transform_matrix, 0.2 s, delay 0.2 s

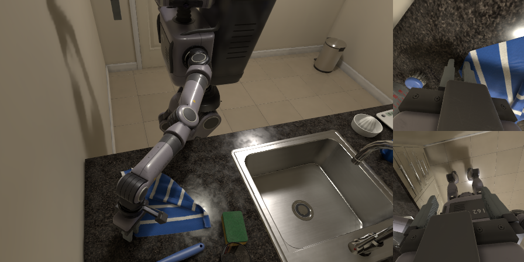R 340 21 1275, 0 0 -100, 0 -100 0, 94. L 409 762 928, 16 14 -98, -68 -70 -21, 19. Camera 346 1049 1677, -24 -63 -74, -96 28 7
right matrix: 1.000 0.000 0.001 0.340 0.000 -1.000 0.001 0.021 0.001 -0.001 -1.000 1.275; gripper: 0.094
left matrix: 0.712 -0.684 0.158 0.409 -0.702 -0.698 0.143 0.762 0.013 -0.213 -0.977 0.928; gripper: 0.019

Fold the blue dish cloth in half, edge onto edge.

right matrix: 1.000 0.000 0.000 0.341 0.000 -1.000 0.000 0.023 0.000 0.000 -1.000 1.274
left matrix: 0.719 -0.678 0.153 0.406 -0.695 -0.705 0.143 0.759 0.011 -0.210 -0.978 0.956; gripper: 0.028
